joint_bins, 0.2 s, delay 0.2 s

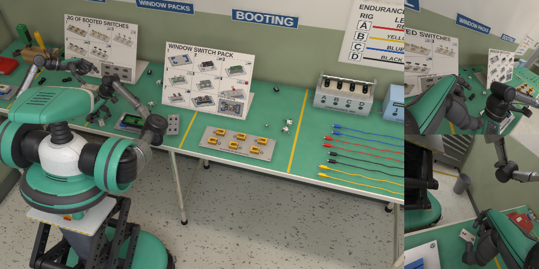R joints 82 3 -68 73 96 -89 -67, 449 128 17, 0 -1 -100, -67 74 -1, 21, tips 17 21 106, 17 72 108, 6 43 74, -10 40 66, -22 39 59. L joints 51 50 -10 103 98 -75 34, 541 178 205, -21 -79 -57, -97 25 1, 48, tips 15 -4 124, 15 -90 125, 6 -43 74, -10 -40 66, -22 -39 60. Torso joints 154. Base. Camera -594 -790 1338, 62 24 -75, 31 -95 -6

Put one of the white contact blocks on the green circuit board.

125 128 127 128 126 131 127 56 128 128 128 128 128 128 128 128 128 128 128 128 128 128 128 128 128 128 128 128 128 128 129 128 128 128 128 128 128 128 128 128 128 128 128 128 128 128 128 128 128 128
